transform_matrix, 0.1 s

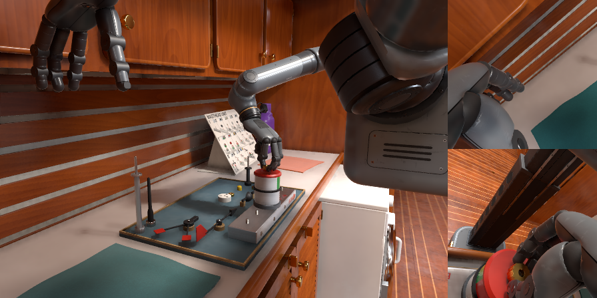R 386 -205 166, 1 -1 -100, -91 42 -1, 18, tips 17 30 123, 25 65 124, 6 65 124, -13 41 58. L 428 334 397, 0 0 -100, -100 0 0, 96, tips 17 13 122, 29 -106 123, 6 -107 125, -18 -107 121. Base. Camera 47 630 390, 49 -85 -20, -87 -50 -1
right matrix: -0.425 -0.905 0.010 0.386 -0.905 0.425 -0.008 -0.205 0.003 -0.012 -1.000 0.166; gripper: 0.018; thumb: 0.017 0.030 0.123; index: 0.025 0.065 0.124; middle: 0.006 0.065 0.124; ring: -0.013 0.041 0.058
left matrix: -0.001 -1.000 0.005 0.428 -1.000 0.001 -0.003 0.334 0.003 -0.005 -1.000 0.397; gripper: 0.096; thumb: 0.017 0.013 0.122; index: 0.029 -0.106 0.123; middle: 0.006 -0.107 0.125; ring: -0.018 -0.107 0.121
base: 0.000 0.000 0.000

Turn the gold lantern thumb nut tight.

right matrix: -0.817 -0.577 0.009 0.386 -0.577 0.817 -0.004 -0.203 -0.005 -0.008 -1.000 0.165; gripper: 0.004; thumb: 0.017 0.034 0.122; index: 0.025 0.063 0.124; middle: 0.006 0.063 0.123
base: 0.000 0.000 0.001
